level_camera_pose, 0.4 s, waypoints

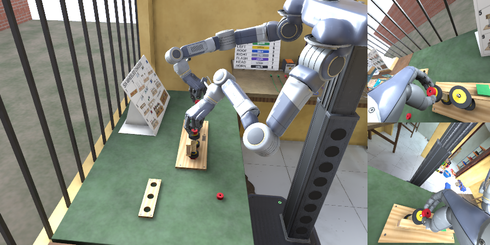R 75 605 1155, 2 100 -1, 92 -2 -40, 19, tips 15 30 124, 24 64 125, 6 64 125, -10 43 56, -22 42 51. L 52 623 930, -2 100 -1, 88 3 47, 19, tips 16 -27 125, 24 -60 126, 6 -62 125, -10 -43 56, -22 -42 51. Base. Camera 776, 1 53 85, 100 -1 0
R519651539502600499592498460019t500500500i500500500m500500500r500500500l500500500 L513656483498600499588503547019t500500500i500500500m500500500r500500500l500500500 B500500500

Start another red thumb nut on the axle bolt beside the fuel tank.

R519652539502600499592498460004t501511497i499495498m500494498l501499500 L513656483498600499588502547004t501486496i498508497m500505498r500501500
